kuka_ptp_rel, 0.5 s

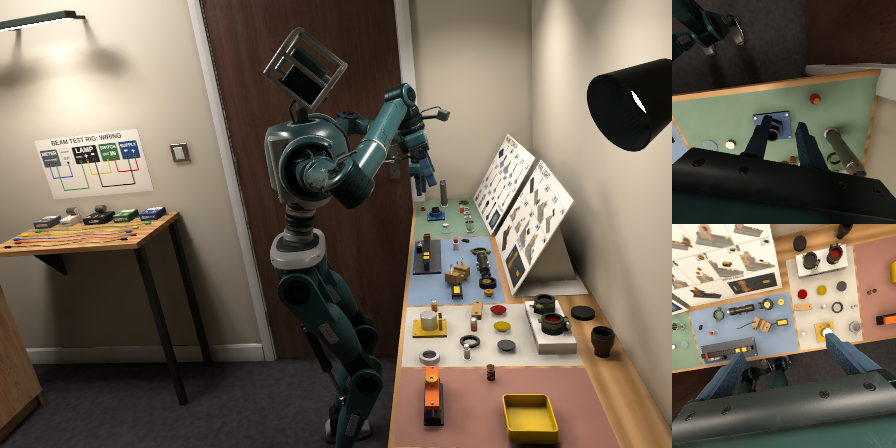R joints 101 74 -65 128 -80 109 -118, 355 -308 363, 28 -4 -96, -14 -99 0, 110. L joints 89 72 -104 102 -93 75 0, 422 389 104, 0 0 -100, 51 86 0, 34. Torso joints 442. Base. Camera 155 -1592 723, -4 94 -34, 99 0 -14

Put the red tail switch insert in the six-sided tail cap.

L: PTP_REL {A1 -7.32, A2 3.36, A3 -1.76, A4 -8.39, A5 0.01, A6 -8.75, A7 1.00}
